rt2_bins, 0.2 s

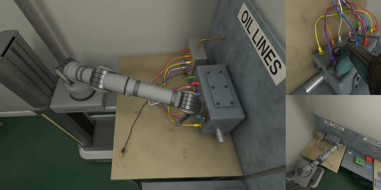R 650 -226 135, 58 -37 -72, -2 88 -47, 1, tips 16 30 90, 16 50 92, 5 38 53. Base. Camera 431 -516 810, -5 54 -84, 100 -1 -7

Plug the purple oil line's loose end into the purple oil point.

0 132 127 129 128 128 128 255 128 128 128 128 128 128 128 128 128 128 128 128
